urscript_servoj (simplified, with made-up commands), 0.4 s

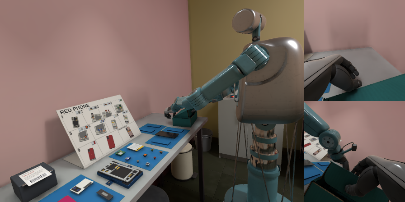R joints 44 32 -84 114 -33 -58 101, 470 -5 109, 51 40 -76, 80 9 59, 36, tips 15 21 124, 21 72 126, 4 72 125. L joints 57 22 -75 73 25 -34 93, 608 31 48, 12 -60 -79, -98 -20 0, 14, tips 15 -33 125, 21 -61 125, 4 -61 125. Torso joints 341. Base. Camera 10 1122 433, 57 -80 -19, -82 -56 -9
right: servoj([0.7709, 0.5591, -1.4668, 1.9833, -0.5784, -1.0163, 1.7654])
right: rq_move(159)
right: set_thumb([0.015, 0.021, 0.124])
right: set_index([0.021, 0.072, 0.126])
right: set_middle([0.004, 0.072, 0.125])
left: servoj([0.9939, 0.3892, -1.3107, 1.2751, 0.4354, -0.5862, 1.6257])
left: rq_move(219)
left: set_thumb([0.015, -0.033, 0.125])
left: set_index([0.021, -0.061, 0.125])
left: set_middle([0.004, -0.061, 0.125])
set_torso([0.341])
set_base([0.000, 0.000, 0.0000])

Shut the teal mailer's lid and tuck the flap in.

right: servoj([0.7202, 0.5597, -1.4717, 1.9359, -0.7520, -0.9747, 1.8409])
right: rq_move(162)
right: set_thumb([0.013, 0.022, 0.124])
right: set_index([0.021, 0.072, 0.125])
right: set_middle([0.005, 0.072, 0.125])
left: servoj([0.9925, 0.3890, -1.3099, 1.2752, 0.4323, -0.5863, 1.6273])
left: rq_move(215)
left: set_thumb([0.014, -0.031, 0.125])
left: set_index([0.021, -0.062, 0.125])
set_base([0.000, 0.000, -0.0001])
